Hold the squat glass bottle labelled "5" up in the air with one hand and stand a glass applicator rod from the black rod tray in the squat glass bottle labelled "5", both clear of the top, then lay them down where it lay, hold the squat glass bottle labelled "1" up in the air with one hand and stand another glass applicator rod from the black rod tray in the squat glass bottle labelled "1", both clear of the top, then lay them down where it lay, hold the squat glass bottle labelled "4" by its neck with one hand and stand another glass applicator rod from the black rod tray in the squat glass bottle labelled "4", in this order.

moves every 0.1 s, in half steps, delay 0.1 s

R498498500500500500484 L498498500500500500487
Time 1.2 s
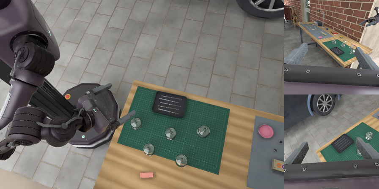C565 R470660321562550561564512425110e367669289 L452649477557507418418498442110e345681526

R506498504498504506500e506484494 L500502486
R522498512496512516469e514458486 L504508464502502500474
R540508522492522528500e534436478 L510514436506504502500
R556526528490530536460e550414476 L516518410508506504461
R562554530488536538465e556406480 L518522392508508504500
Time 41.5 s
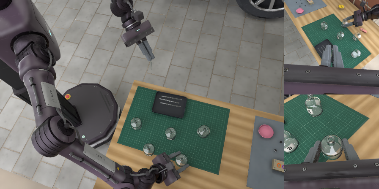C565 R522738285570559541550500414049e425644289 L494674367544561435417500444004e417656466

R496472504
R492456514498496500500
R488444530498492500500
R482434546500488500500
R478432560500486500500
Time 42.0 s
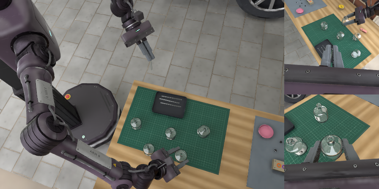C565 R521728289568559543554500416049e422636289 L494674367544561435417500444004e417656466

R476436570500484500500
R474442576500482500500
R472456582500484500500e480462510
R470472586500486500500
R468486590502488500500
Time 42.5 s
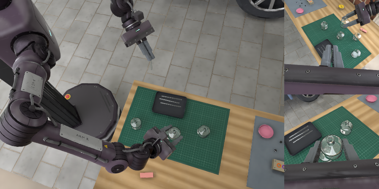C565 R514713310561560552565499424049e415621292 L494674367544561435417500444004e417656466

R466494594502490500500
R468498596500490500500
R468498596500490500500
R466498596500490500500
R466498596500492500500
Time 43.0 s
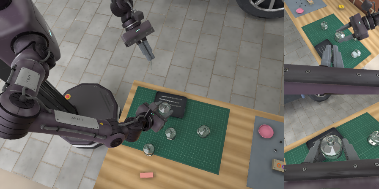C565 R505712336556559558572500431049e413615295 L494674367544561435417500444004e417656466

R466498594502492498500
R468496594502494498500 L492498502
R470496590500496500500 L476498512
R470498582 L456498526
R474498566500498500500 L436498538
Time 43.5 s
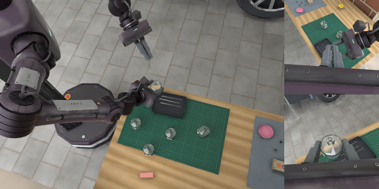C565 R496713363553559561576499435049e415615295 L489674370545561435417500444004e416659470

R482496548 L426500542500500500500
R490498524 L450504526
L488508504
L534510476
L566510458
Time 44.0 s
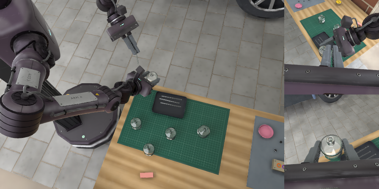C565 R494713370552559562576499436049e416616295 L483676373544561435417500444004e414662475

L564510462
L546506474500498498500
L522500490
L502496500
R496496502
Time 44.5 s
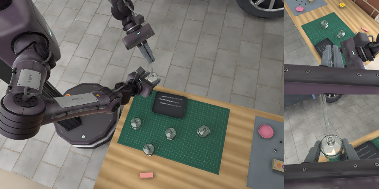C565 R494713370552559562576500436049e416616295 L494678367545561435418500443004e417658466

hold
hold
hold
L498498500
R498498498 L498498500
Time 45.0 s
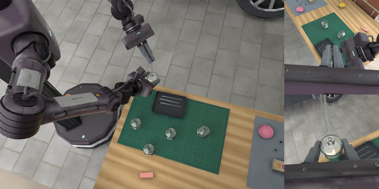C565 R494713370552559562576500436049e416616295 L494678367545561435418500443004e417658466

L496498500
L496498500
hold
R496498502
L496500502
L496504500
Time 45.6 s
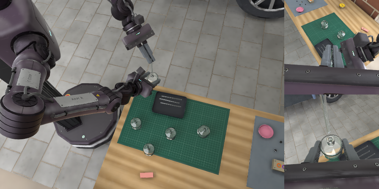C565 R495713369552559562576500436049e416616295 L494678367545561435418500443004e417658466

L496508498
L494508498e500510492
L494508500e500512492
L496508500
L496508500
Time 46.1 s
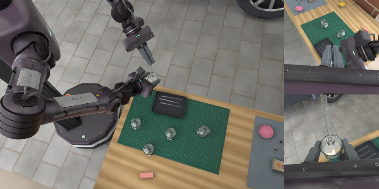C565 R494713370552559562576500436049e416616295 L494680366545561435418500443004e416660465

L496508502
L498508502
L498508502
L496508502
L496508502
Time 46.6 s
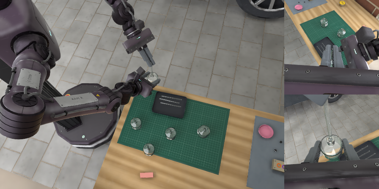C565 R494713370552559562576500436049e416616295 L494683366545561435418500443004e416662466

L496506500
hold
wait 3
L496498502
L496498504
hold
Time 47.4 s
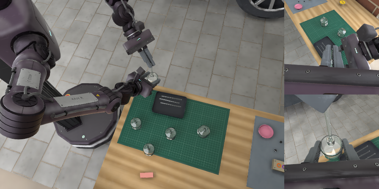C565 R494713370552559562576500436049e416616295 L494685366545561435418500443004e416663466

hold
hold
L496508500
L496518500
L496528500
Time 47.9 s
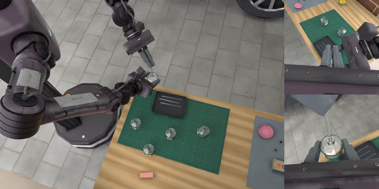C565 R494713370552559562576500436049e416616295 L494686366545561435418500443004e416663466

L496534500
L496534500
L496530500
L496520500
L496510500500500500528
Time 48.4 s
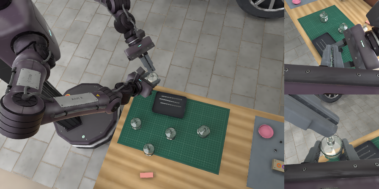C565 R494713369552559562576500436049e416616295 L494695366545561435418500443004e415668467

L496504502
hold
hold
hold
hold
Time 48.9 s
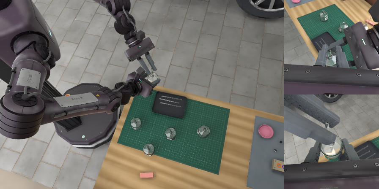C565 R494713370552559562576500436049e416616295 L494696366545562435418500443026e415669467

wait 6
R498498498 L496496502
R502498484500502500500 L488488510
R508498464500504500500 L478478520498498498500
R516496442500506500500 L460460522492490494500
R522496424500508500500 L442442518486484488500
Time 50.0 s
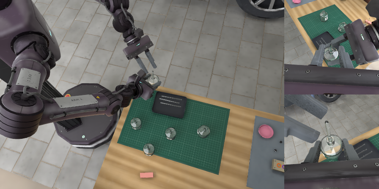C565 R496713365553559561575500434049e415615295 L492694368546561435418500443032e414669470

R524496414500510500500 L430432508482478482500
R526498410500512500500 L428430500478474480500e478538528
R528498406500512500500 L440440496480478484500e484532514
R528498406500510500500 L456458496486484490500
R528500408500510500500 L476478498492492494500
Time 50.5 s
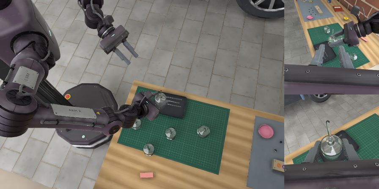C565 R504713339559559555568500427049e412614295 L474676370568540438432500426032e408679481

R528498410500512498500
R528496410498512498500
R528498410498512500500
R526506412500510500500
R524514414500510498500
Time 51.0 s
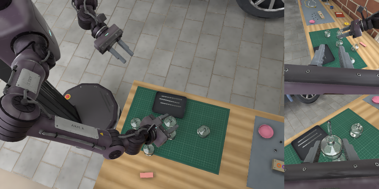C565 R512713316564560549561500421049e413617293 L472674369570538439434500425032e408679482

R522530420500510498500 L498498500
R520544430500510500500
R518558436500508500500
R516564440500508498500
R512560450500508498500
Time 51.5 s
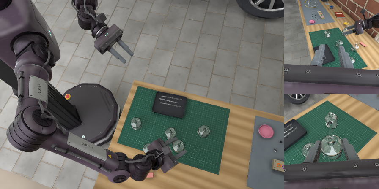C565 R519723294568559544554500416049e419630289 L472674369569538439434500425032e408679482

R510550462
R506536478500504500500
R500522490
R498512496
R498508500500500500529
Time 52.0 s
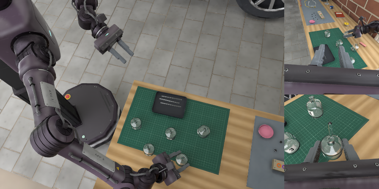C565 R522737285570559541550501414049e425644289 L472674369569538439434500425032e408679482

hold
hold
R496500502
hold
hold
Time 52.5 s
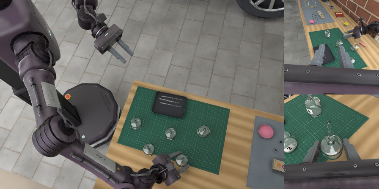C565 R522738285570559541550501414059e425645289 L472674369569538439434500425032e408679482

hold
hold
hold
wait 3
R496494502 L498498500
hold
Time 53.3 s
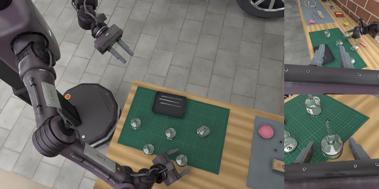C565 R522738285570559541550501414078e425645289 L472674369569538439434500425032e408679482

R498496502
hold
hold
R486488496
R476476490
R466460488
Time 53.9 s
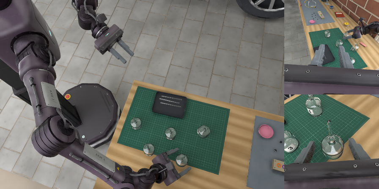C565 R521737284570559541551501414078e424644289 L473674369569538439434500425032e408679481

R462446492500502502500
R468430506500506508500
R478418524500508512500
R488408540498510514500
R494406552498514516492
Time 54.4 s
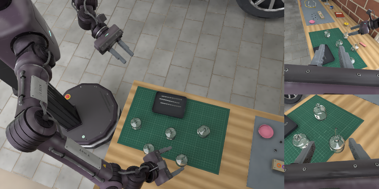C565 R514721285568562538546503412078e417625290 L472674369569538439434500425032e408679482

R496418564500518520500
R496438574500520524479
R496464586498524526500
R496486598498528528474e508460538
R494498606496532530500e512488514
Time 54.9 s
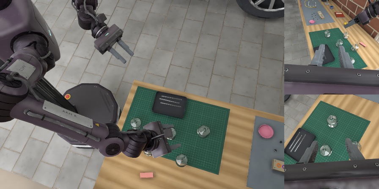C565 R513702303560576525528509404057e411603303 L472674369569538439434500425032e408679481

R494502606494534530491e526506502
R492514600494534526500
R492532590492532522500
R494554580494526518500
R496572568494522516500 L498500502
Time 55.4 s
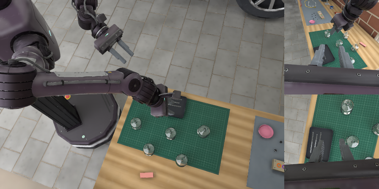C565 R512706331543590504494507400035e421602308 L472674369570538439434500425032e408679481

R496584556494520514500e596536544
R494584550496518510500e586538548 L496498500
R494566540498514506500
R496544526498508504500
R496520514
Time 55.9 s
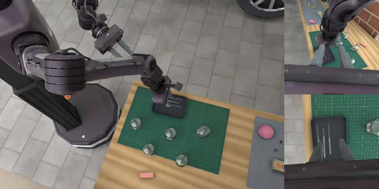C565 R511728346532594492475500403035e443611319 L473675369569538439434500425032e408679481

R496504504
R496498500500500500500
hold
R498498500500500500474
R502504500
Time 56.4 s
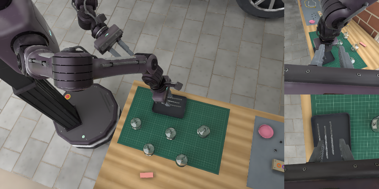C565 R511731348531595491474500403035e446612321 L472674369569538439434500425032e408679481

R504514498
R506522496
R506524496
R504522498
R500520498
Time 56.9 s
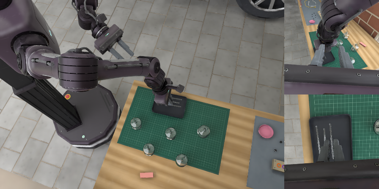C565 R513736347531595491474500403008e449615322 L472675369569538439434500425032e408679481

R498516500
R498512502
R498510500
R498508500
R498506500
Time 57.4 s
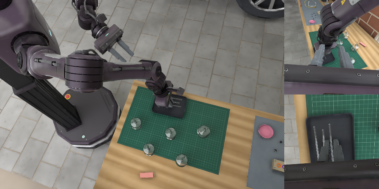C565 R513741347531595491474500403008e451618323 L472674369569538439434500425032e408679481

R498504502
hold
R496498500500500500492
hold
hold
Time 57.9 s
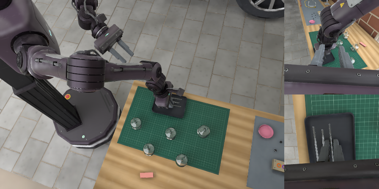C565 R514742347531595491474500403008e452619323 L472675369569538439434500425032e408679481

hold
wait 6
R498500500
hold
hold
hold
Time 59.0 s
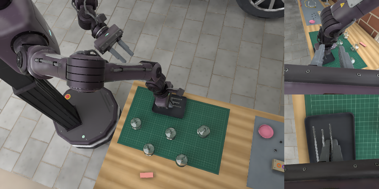C565 R513742347531595491474500403004e452619323 L472674369569538439434500425032e408679481

R496488500
R494474500502500502500
R488450506508502512500
R476430512514504524500
R462414518522506538500
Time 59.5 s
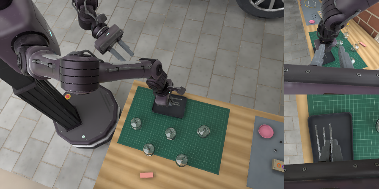C565 R512734348524597495473502404004e449616321 L473675369569538439434500425032e408679481

R452406522528508550500
R444408528530508560500
R440414530532508566500
R440418530532508568500
R440420530530508568500
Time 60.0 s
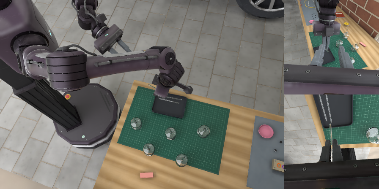C565 R498711354474594522462511408004e444610320 L472675369569538439434500425032e408679481

R442424530528506570500
R444428530528506570500e544508580
R448440530526504568500e534518552
R450452522522502564500e528530520
R458468514516502550500e522534500
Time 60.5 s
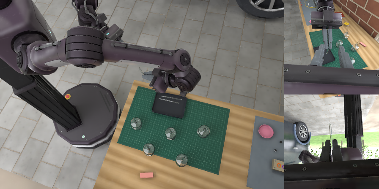C565 R484692362427552543452505413004e453610336 L472675370570538439434500425032e408679481

R472480510512500534500e516530492
R484490506506500518500e512522494
R492496502502500506500
R496498502
hold
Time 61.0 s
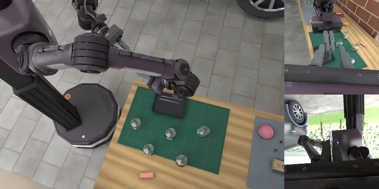C565 R479689363417531547451500413004e455615335 L472675369569538439434500425032e408679481

hold
hold
L504502494
L512506488
L518510482
L522512478500500498500
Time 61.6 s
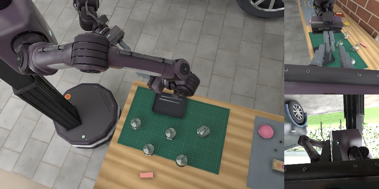C565 R479689363417531547451500413004e455615335 L474675368569538439434500425032e409678480

L520512480
L516508484
L510504490
L504502494
L500500496
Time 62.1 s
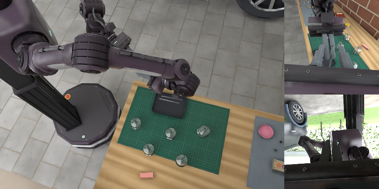C565 R479689363417531547451500413004e455615335 L480679363570538439434500425032e410677476

hold
hold
L496498502498500500468
hold
hold
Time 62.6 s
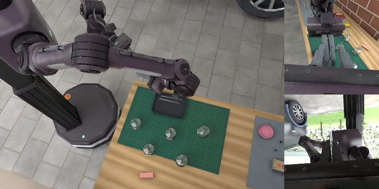C565 R479689363417531547451500413004e455615335 L480679362570537439434500425027e410678476

hold
hold
hold
R496498500500500500528
hold
hold
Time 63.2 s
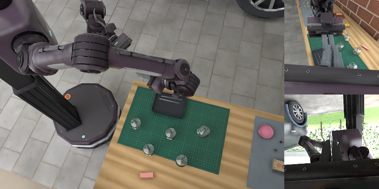C565 R479689363417531547451500413004e455615335 L480679362570537439434500425004e410678476

hold
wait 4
R496498502
hold
R496498504
R494498504
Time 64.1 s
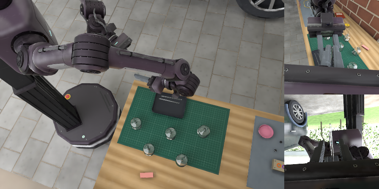C565 R479689363417531547451500413032e455615335 L480679362570537439434500425004e410678476

hold
hold
hold
R510498492500500498500e506514496
R524502484500502494500e506520488
R536510474502506482500e502520474 L498498500
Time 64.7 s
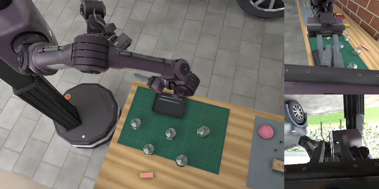C565 R480689363417532547451501413032e455616334 L480679362570537439434500425004e410678476

R546518466504508468500e494518460
R548526462506510454500
R548532462506510440500
R546536460504510432500
R548536458502508430503
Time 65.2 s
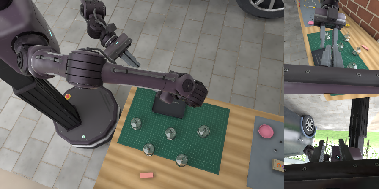C565 R493695354437555554449523417032e451617323 L481679362570537439434500425004e410678476

R550536456498506430500
R552534456494504430506
R552534456490502432500
R552532454486502432504
R552530452482502432500
